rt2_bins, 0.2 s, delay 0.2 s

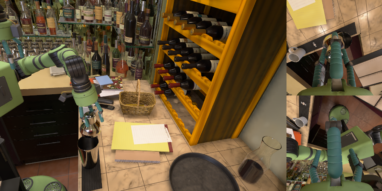R 287 -1 434, 0 0 -100, 0 -100 0, 102. L 598 32 246, 23 4 -97, 59 -80 11, 54. Camera 889 -452 747, -17 82 -55, 95 28 11

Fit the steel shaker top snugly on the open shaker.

0 128 128 128 128 128 128 0 128 124 126 128 128 130 144
